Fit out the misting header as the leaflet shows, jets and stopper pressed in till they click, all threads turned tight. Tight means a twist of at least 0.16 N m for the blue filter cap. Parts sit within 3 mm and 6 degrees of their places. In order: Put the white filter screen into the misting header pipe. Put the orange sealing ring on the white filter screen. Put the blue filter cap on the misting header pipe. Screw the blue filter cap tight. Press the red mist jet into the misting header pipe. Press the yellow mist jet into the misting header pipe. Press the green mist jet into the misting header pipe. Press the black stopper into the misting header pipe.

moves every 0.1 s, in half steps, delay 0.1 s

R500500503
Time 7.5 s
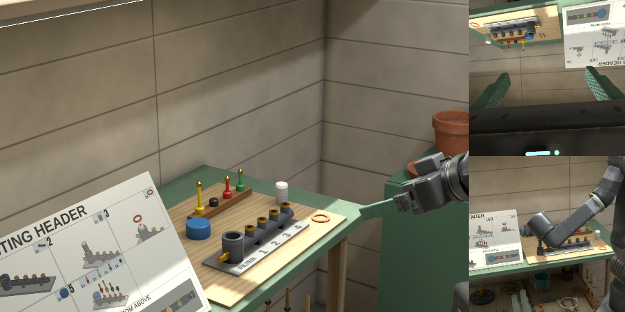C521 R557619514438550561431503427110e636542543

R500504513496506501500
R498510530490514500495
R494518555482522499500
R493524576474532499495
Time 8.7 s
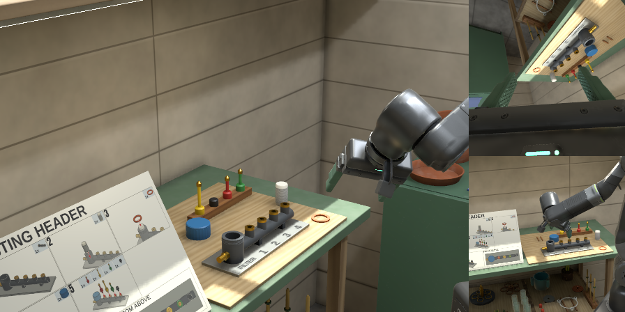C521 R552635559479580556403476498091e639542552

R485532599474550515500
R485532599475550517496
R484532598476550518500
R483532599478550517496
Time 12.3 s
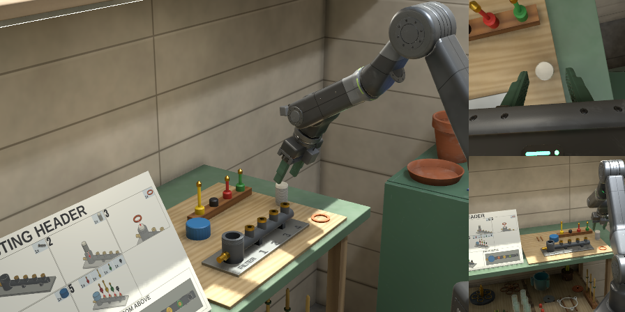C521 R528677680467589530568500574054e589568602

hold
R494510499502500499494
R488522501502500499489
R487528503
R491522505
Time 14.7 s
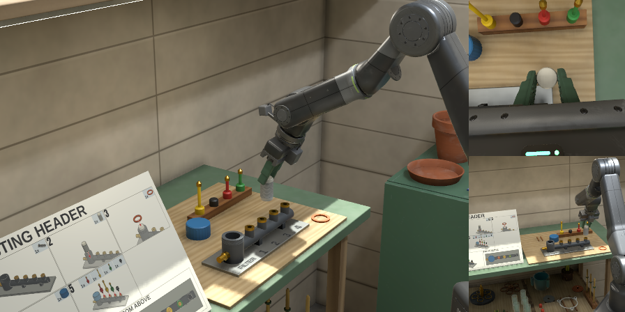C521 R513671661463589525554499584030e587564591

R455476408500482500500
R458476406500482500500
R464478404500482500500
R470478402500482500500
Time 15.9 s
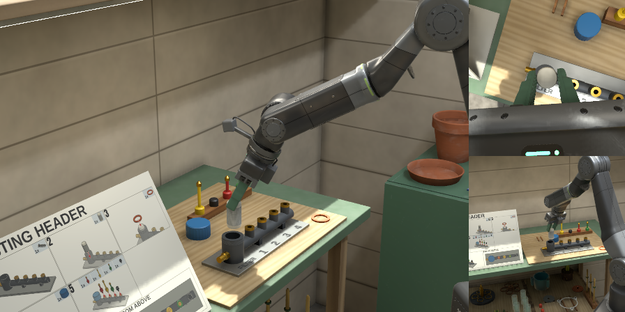C521 R495663605456589510522500598030e589556566

R503506498
hold
hold
hold
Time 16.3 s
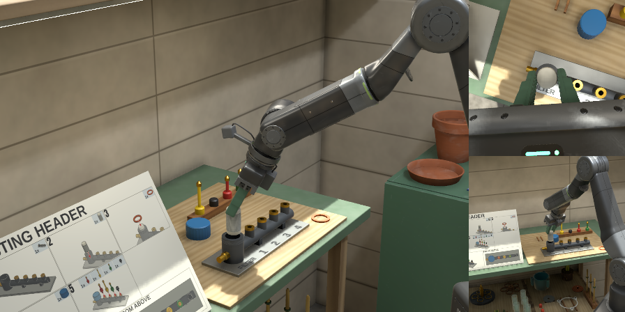C521 R495665604456589510522500598030e588557566

hold
R503498500
hold
R503498500
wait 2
R500502497
R499508496
R499512496
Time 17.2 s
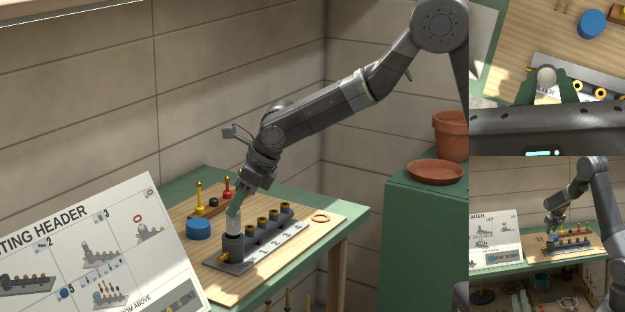C521 R495666604456589510522500598030e587557566

R500514497
R503520498
R503526498
R502530499
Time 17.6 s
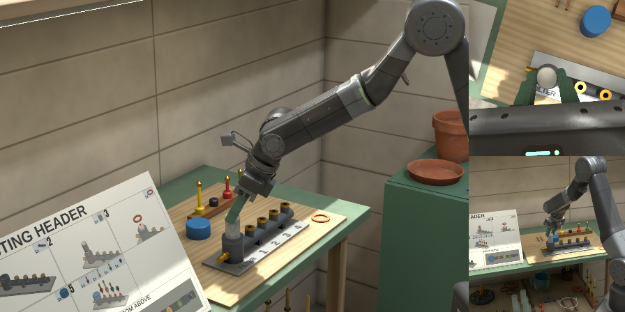C521 R494670603456589510522500597030e585558566

R502532499
R503530500
R504526499
R504514499
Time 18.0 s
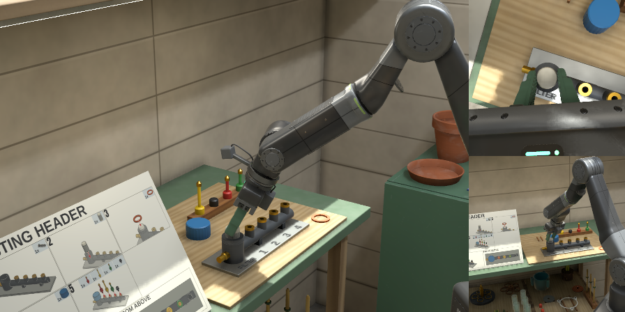C521 R494677604456589510522500598030e581561567

R502502499
hold
hold
R502498499500500500514
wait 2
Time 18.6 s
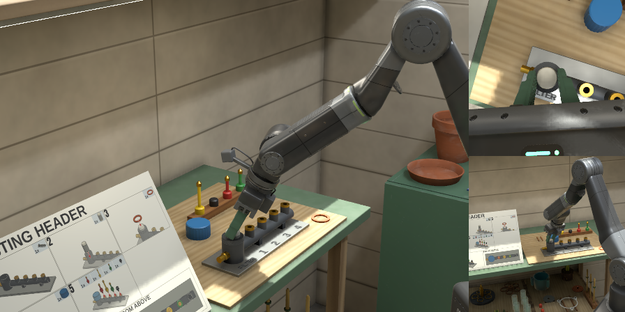C521 R494678604456589510522500598030e580562568

hold
hold
hold
R504496499
R513482497502502499500
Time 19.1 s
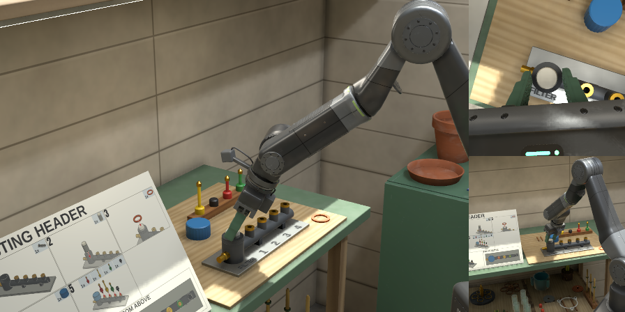C521 R494678604456589510522500598044e580562568

R523470500499504496504
R542470518497510492500
R558482543493514488507
R569498563492518486500
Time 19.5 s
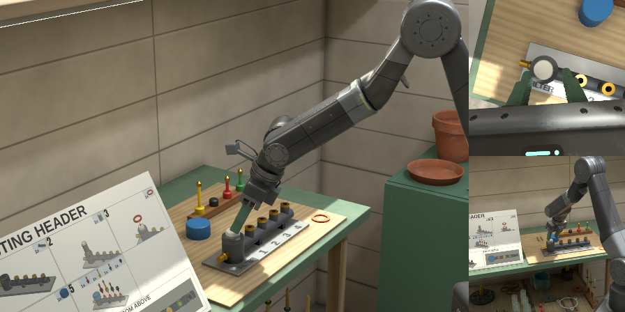C521 R499674605459591511526500597044e585558567

R572510574491520485509
R574516577492520483500
R575516578492518483503
R577518577491520482500
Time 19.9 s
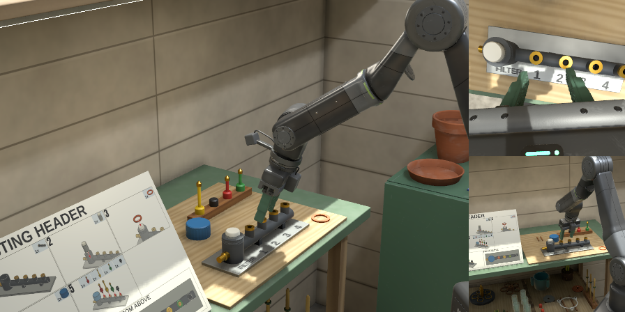C521 R514675620471595510539502592054e588558575

R575518578491520482503
R574516577492520483500
R574516577492520483504
R576516576492520483500
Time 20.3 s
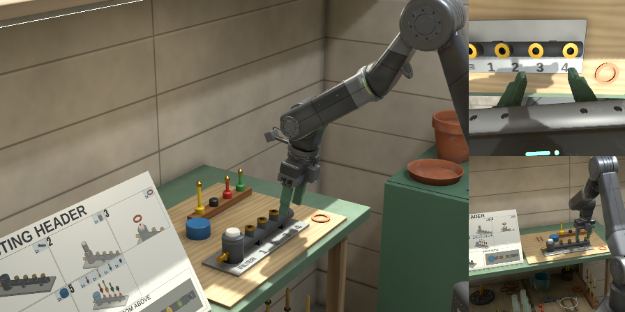C521 R530679638485599506552503585060e589560585

R572516574492520483500
R563522563493516485500
R552530551496512488500
R532532531498508494500
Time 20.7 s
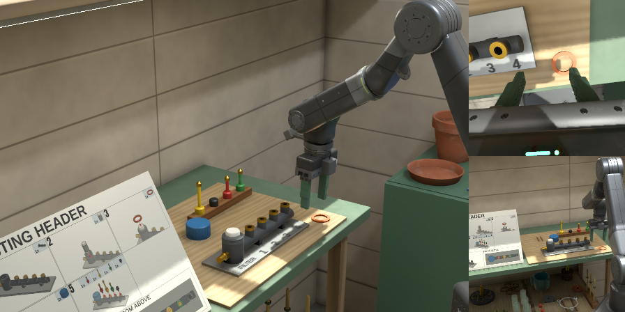C521 R545684653497600501564501577064e590565596

R514530512499504498503
R504518502
hold
hold
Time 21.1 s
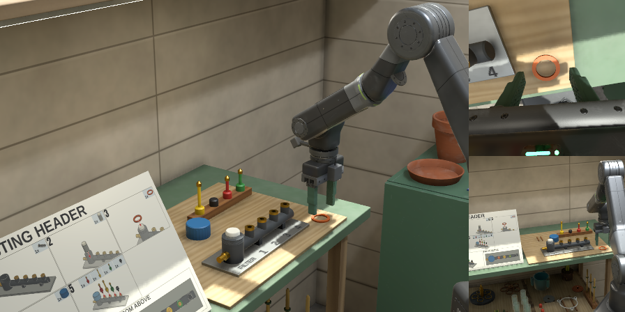C521 R549690658500600500567500574064e588568602

R500498497500500500503
R500498497500500500503
R502498499500500500503
hold
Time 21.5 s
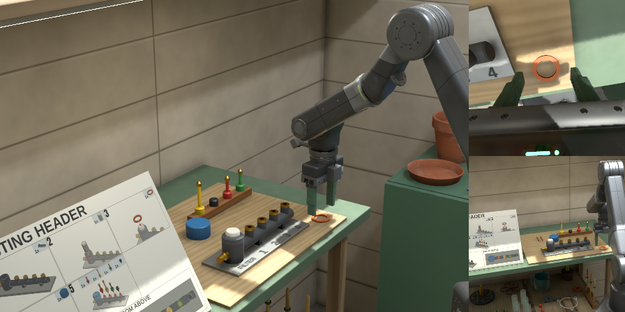C521 R549690658500600500567500574067e588569602

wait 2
R500512497502498499493
R500526497502498499488
R500530497500500500500
R502522499
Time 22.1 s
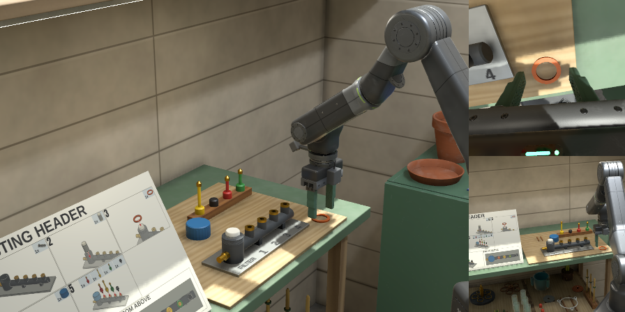C521 R549693658501600500566500575055e587570602

R503512498
hold
hold
R502500499501500502471
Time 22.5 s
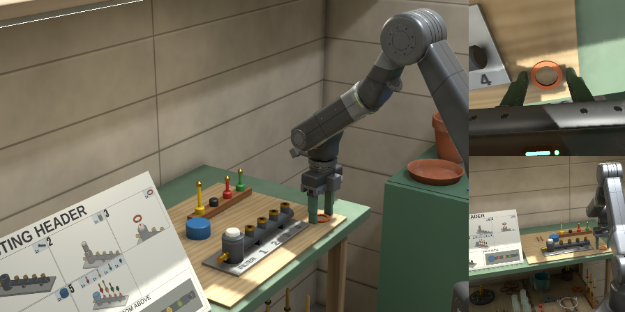C521 R549696658500600500567500575055e585571604

hold
R502500499500500500500
hold
hold
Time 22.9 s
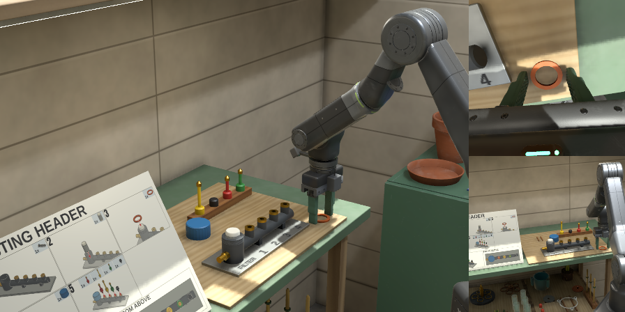C521 R549696658500600500567500575052e586571603

hold
hold
hold
R500480497500498500500
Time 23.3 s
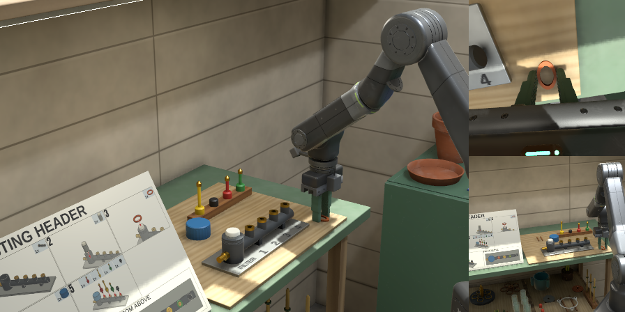C521 R549696658500600500567500575027e586571604

R495460491500494500500
R479452466500488500500
R462456441500484500500
R449462423500482500500
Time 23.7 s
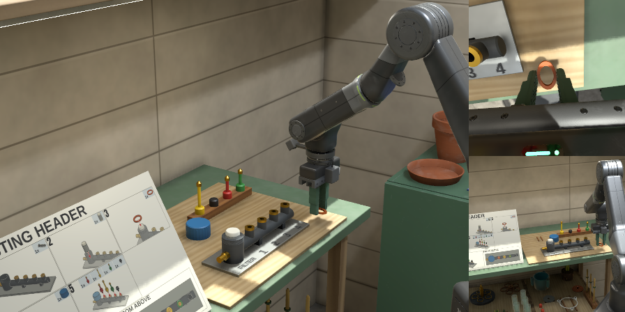C521 R546688653500600500562500579027e587568600

R441468417500482500500
R440472412500482500500
R440472412500480500500
R437472415500480500500
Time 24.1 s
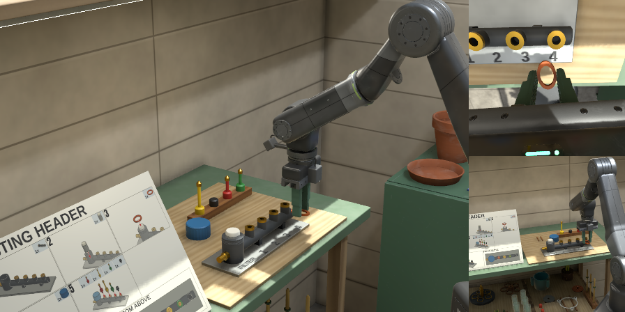C521 R533682635500600500550500586027e585564588

R432470418500480500500
R426470423498480501500
R424470427498482501500
R419472434498482501500
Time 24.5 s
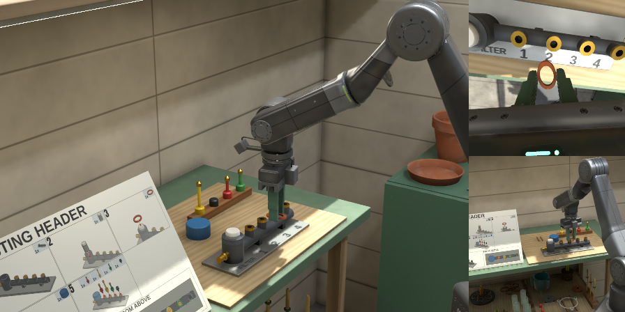C521 R517676618500600500537500593027e581563578

R415474439500480500500
R421482447500482500500
R433494456500486503500
R458512472500492503500
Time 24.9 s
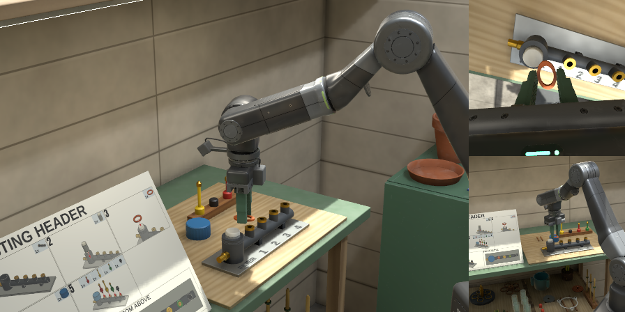C521 R500671606501600500524499597027e574567571

R482524486
R496518495
hold
hold
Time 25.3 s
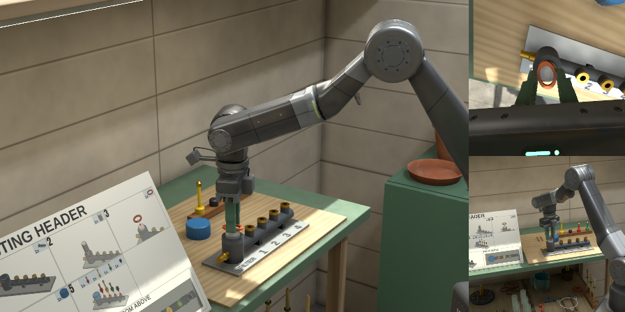C521 R495675603500600500522500598027e569570570

R503504500
R501508502500500500526
R501506502
hold
hold
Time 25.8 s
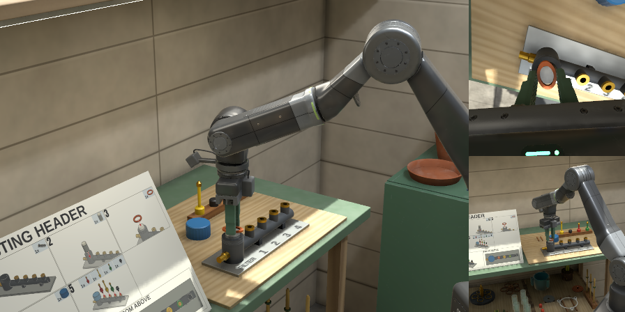C521 R495676603500600500522500598027e569571570

hold
hold
hold
hold
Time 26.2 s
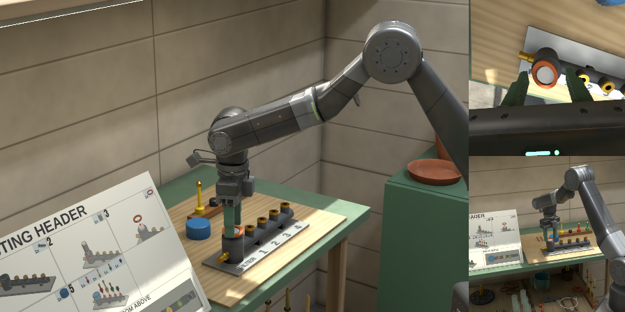C521 R495677603500600500522500598053e569571570

hold
hold
R500482503500490500503
R496468511500480500507
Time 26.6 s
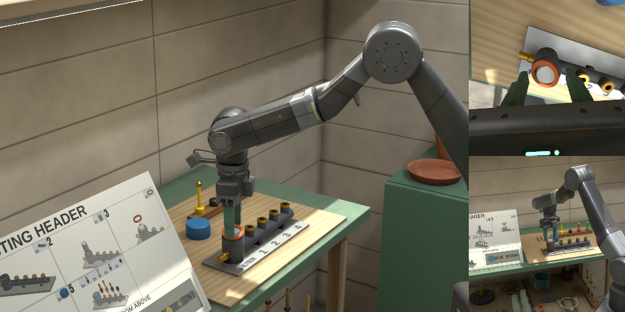C521 R495677603500600500522500598053e569571570

R485472527500472500500
R474488542500466500511
R469502549500464500500
R469506552500466500505
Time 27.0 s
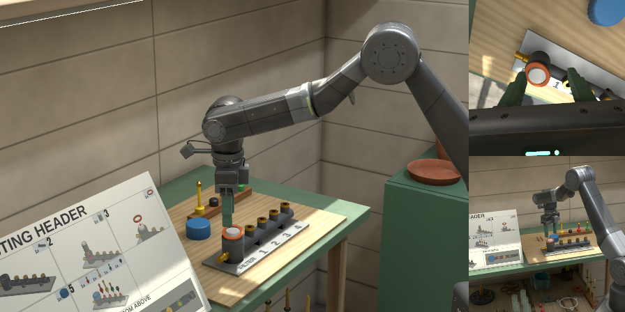C521 R492672609500600500502500600064e567573573

R469508552500466500500
R469508552500466500504
R471508550501466502500
R469506549501466502505
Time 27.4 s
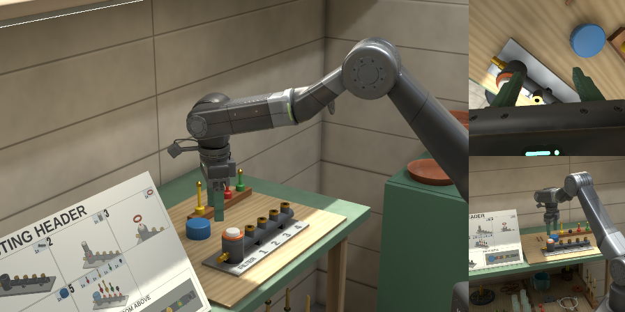C521 R485674621501600499476501597073e561582580

R469510549501466502500
R471516548500466500500
R476528541500474500500
R482538532501482502500
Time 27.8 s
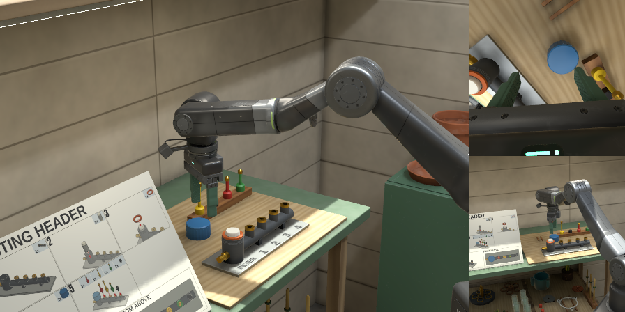C521 R478677632500600500452501588078e555593586

R489540519501490502500
R496532508
R500518500
hold
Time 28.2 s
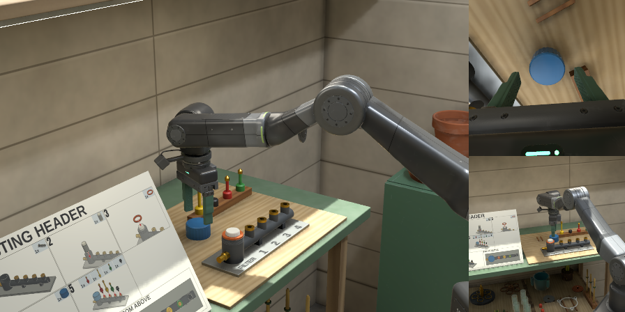C521 R474685637500600500444500583078e551602589

hold
hold
R503514498500500500495
R503528498500500500490
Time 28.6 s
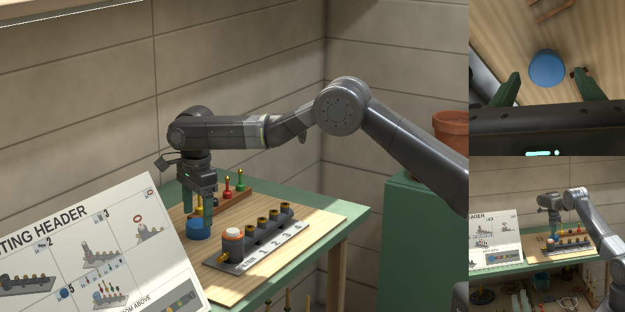C521 R474686636500600500444500583078e551602589

R502534499
R502528499
R503514500
hold
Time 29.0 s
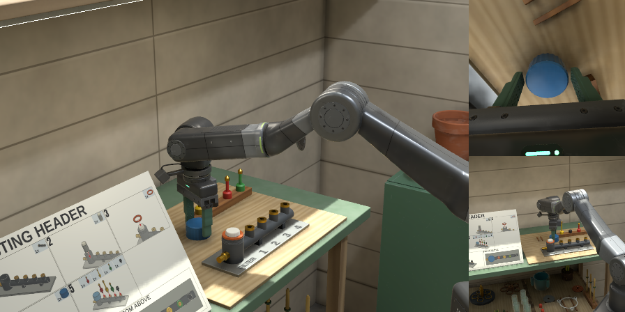C521 R474693636500600500444500583068e549605590

hold
R503498498500500500481
hold
hold
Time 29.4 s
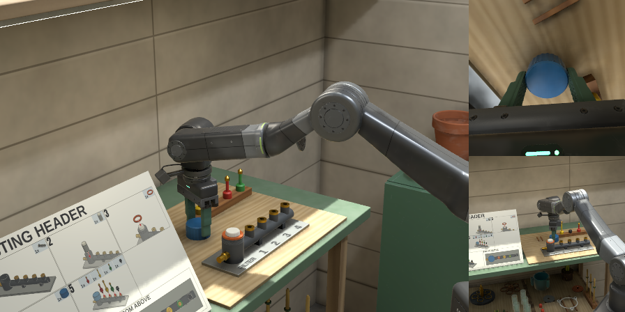C521 R475693637500600500444500583057e549605590

hold
hold
R502498499500500500490
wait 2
R502480496501494502500
R505462491501486502500
R514448479500476500500
R524448466500468497500
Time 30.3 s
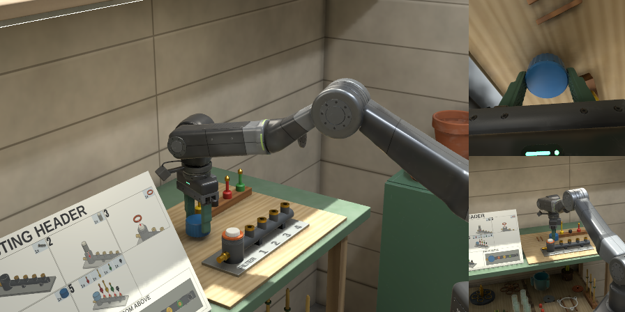C521 R475689636499600500440500580057e550602589

R529450455502466499500
R531456448500466500500
R534458449500464500500
R534460449500464500500
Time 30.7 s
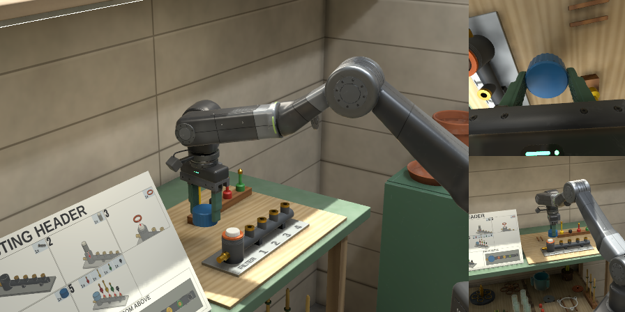C521 R480679627500600500422500563057e556590583

R534460446499466498500
R535460448499466498500
R534458449500464500500
R534460449500466500500
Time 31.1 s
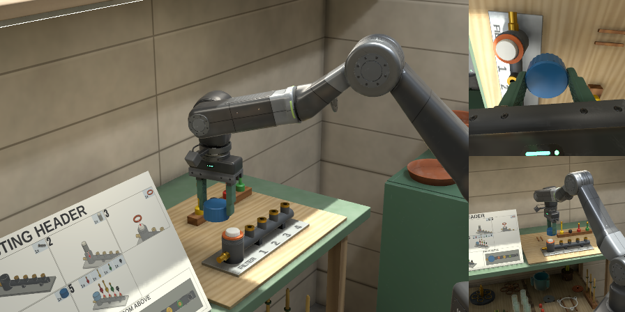C521 R487671616500600500409500540057e564578577

R535466448500466500500
R532476450500470500500
R522498466500482500500
R511516481
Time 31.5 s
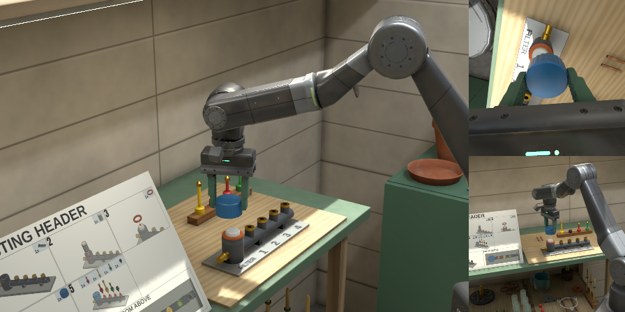C521 R494664606500600500401500516057e572568570

R505516494499498498500
R503506498
hold
hold
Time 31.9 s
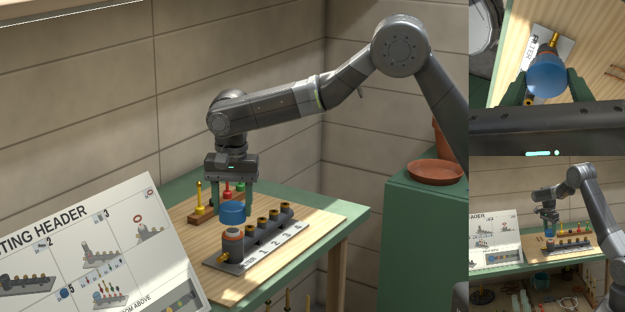C521 R495667603501600500401501513057e572568569

R503512500
R503526500501500502500
R503532500
R502526499
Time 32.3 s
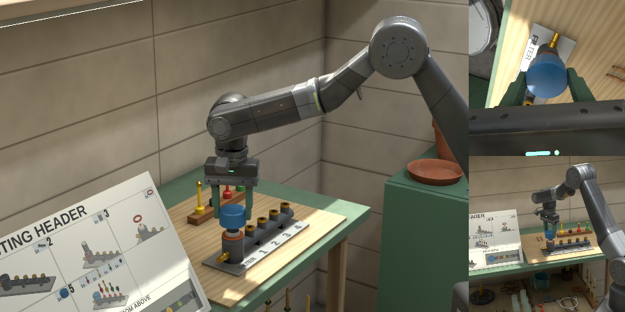C521 R495670604500600500401500513057e571569570

R502520499
R502514499
R503510498
R503508498
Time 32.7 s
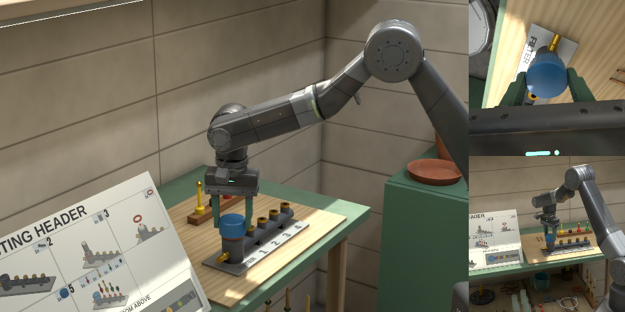C521 R495675604500600500401500513057e569571570

R502508499
R502508499
hold
hold
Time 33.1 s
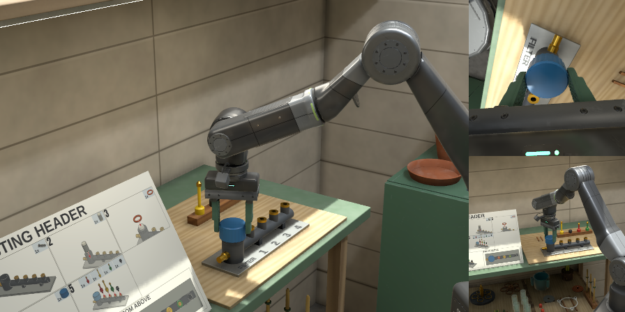C521 R495677604500600500401500513057e568571570

R502498499
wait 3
R502500499501546502505
R503500498501592502500
R503500498501610502500
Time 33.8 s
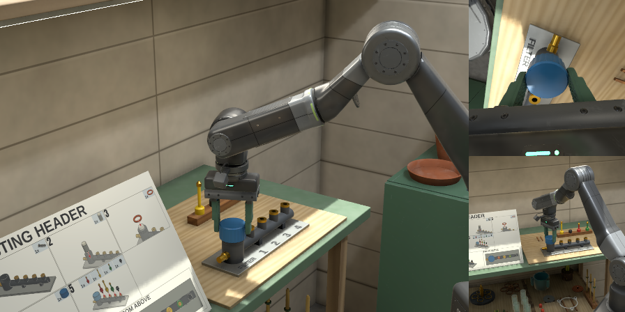C521 R495677604500600500403500526057e568572570

R502500499501610502500
R502500499501610502500
R502500499501610502500
R502500499501610502500
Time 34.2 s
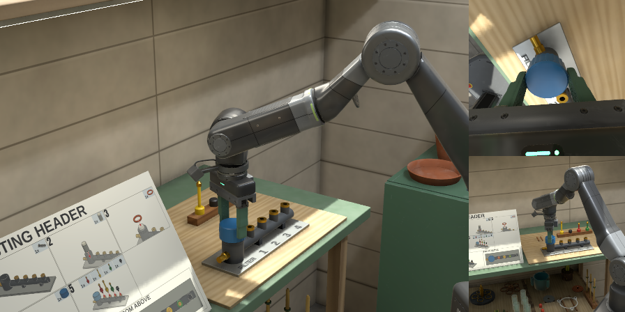C521 R495677603500600500453500588057e568572570

R502500499501610502500
R502500499501610502500
R502500499501612502500
R500500500501612502500
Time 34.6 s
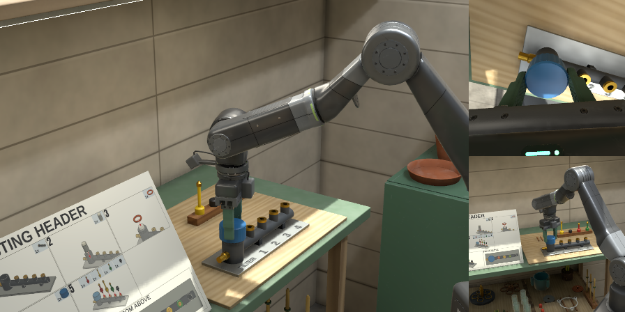C521 R495677603501600500533500594057e568572570

R500500500501610502500
R501500502501610502500
R501500502501610502500
R503500500501610502500
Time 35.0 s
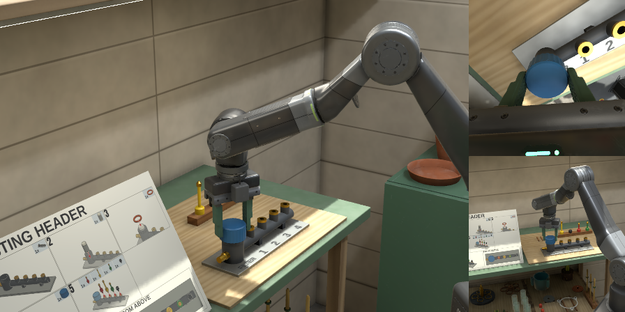C521 R495678603500600500592500539057e568572570

R503500500501610502500
R503500500501610502500
R503500500501610502500
R503500500501612502500
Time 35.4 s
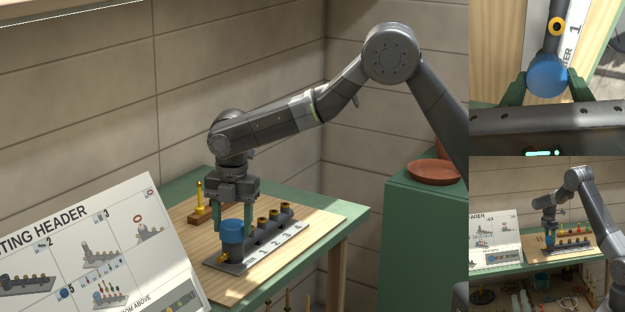C521 R495678603500600500591500459057e568572570

R503500500501612502500
R503500500501610502500
R503500500501602502500
R504500499501564502500
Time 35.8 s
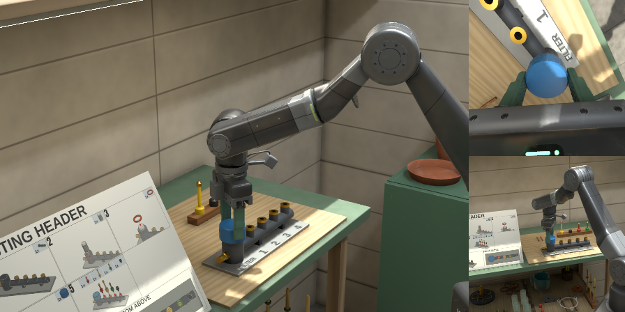C521 R495678603500600500531500405057e568572570

R504500499501524502500
hold
R504500499502500499500
hold
